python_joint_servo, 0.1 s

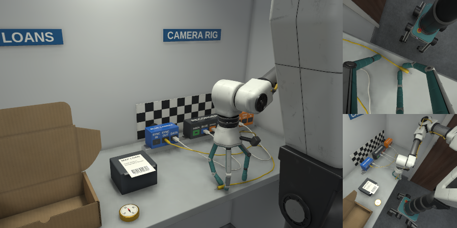R joints 79 38 -123 131 56 -71 15, 350 -102 14, 0 -6 -100, 4 100 -6, 53, tips 0 -69 199, 13 8 199, -13 8 199. Torso joints 467. Base. Camera -184 350 481, 85 -41 -33, -43 -90 1
arm.servo_j([1.378, 0.661, -2.146, 2.292, 0.972, -1.244, 0.262])
arm.gripper.move(0.053)
arm.move_thumb(0.000, -0.069, 0.199)
arm.move_index(0.013, 0.008, 0.199)
arm.move_middle(-0.013, 0.008, 0.199)
torso.move(0.467)
base.move(0.000, 0.000, 0.000)

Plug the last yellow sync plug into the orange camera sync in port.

arm.gripper.move(0.045)
arm.move_index(0.008, 0.004, 0.199)
arm.move_middle(-0.007, 0.005, 0.199)
